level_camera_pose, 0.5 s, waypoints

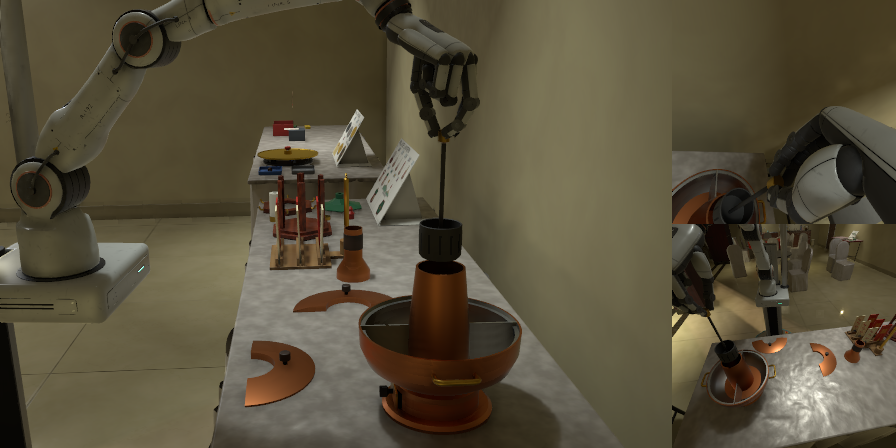R 184 152 1157, 3 100 -2, 86 -4 -51, 9, tips 22 48 176, 34 79 178, 10 77 178, -14 61 79, -31 59 72. Base. Camera 688, 0 27 96, 100 1 0
R546538539503600498586496449009t500500500i500500500m500500500r500500500l500500500 B500500500

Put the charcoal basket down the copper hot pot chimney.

R546541540504600498588496453000t501512497i499494498m500495498l501500500
